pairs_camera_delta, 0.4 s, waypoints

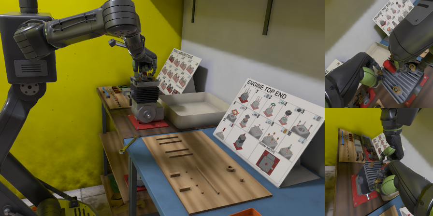R -106 -141 1270, -5 87 48, 30 -45 84, 8, tips 15 30 124, 15 64 126, 6 43 71, -10 40 64, -22 40 57. L -65 -169 1358, 1 96 29, -100 0 6, 8, tips 15 -31 124, 15 -64 125, 7 -44 69, -10 -42 61, -22 -40 56. Base. Camera 559, 4 -94 -35

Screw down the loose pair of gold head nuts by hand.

R: position x=+2 y=-1 z=+1 rotation rx=+3.0 ry=-15.4 rz=-6.5 grip=-1 thumb thumb_x=+0 thumb_y=+0 thumb_z=+0 index index_x=+0 index_y=-1 index_z=+0 middle middle_x=+0 middle_y=+0 middle_z=+3 ring ring_x=+0 ring_y=+0 ring_z=+2 little little_x=+1 little_y=+0 little_z=+2 | L: position x=+1 y=+1 z=+0 rotation rx=+1.1 ry=-15.8 rz=-5.7 grip=-1 thumb thumb_x=+0 thumb_y=+0 thumb_z=+0 index index_x=+0 index_y=+0 index_z=+0 middle middle_x=-1 middle_y=+0 middle_z=+3 ring ring_x=+0 ring_y=+0 ring_z=+3 little little_x=+1 little_y=+0 little_z=+2 | base forward=+0 left=+0 turn_left=+0.0
